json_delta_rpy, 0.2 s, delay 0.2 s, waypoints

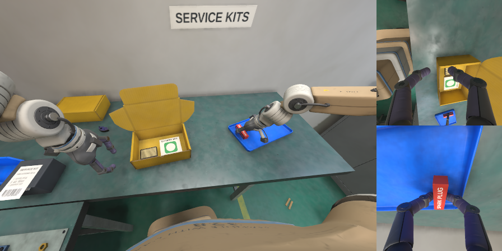R 437 -396 820, 42 1 -91, -2 100 0, 19, tips 0 -18 146, 0 18 146. L 354 179 945, 17 -14 -98, 98 1 17, 36, tips 0 26 146, 0 -26 146. Base. Head -14 48. Camera 100 -20 1332, 65 -16 -75, -24 -97 0

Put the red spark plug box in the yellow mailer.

{"right": {"position": {"x": -0.9, "y": 0.7, "z": 5.2}, "rotation": {"roll": 0.1, "pitch": -0.1, "yaw": 0.1}, "grip": 0.03, "thumb": {"thumb_x": 0.0, "thumb_y": 8.6, "thumb_z": -2.8}, "index": {"index_x": 0.0, "index_y": -12.1, "index_z": -4.3}}, "left": {"position": {"x": -0.5, "y": 0.0, "z": 0.3}, "rotation": {"roll": -0.1, "pitch": 0.0, "yaw": 0.0}, "grip": 0.29, "thumb": {"thumb_x": 0.0, "thumb_y": 1.1, "thumb_z": 0.0}, "index": {"index_x": 0.0, "index_y": -0.5, "index_z": -0.2}}, "base": {"forward": -0.1, "left": -0.3, "turn_left": 0.0}, "head": {"pan": 1.0, "tilt": 0.0}}
